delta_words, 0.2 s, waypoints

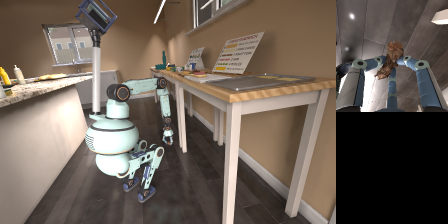R -55 766 1302, 1 100 0, 100 -1 -1, 25, tips 0 -23 146, 16 11 145, -16 10 145. Base. Camera 1028, -3 32 95, 100 9 0

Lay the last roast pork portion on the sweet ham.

R left 9 up 47 away 11 ccw 3 close 15t500508497i495495497m505495497 B500500500
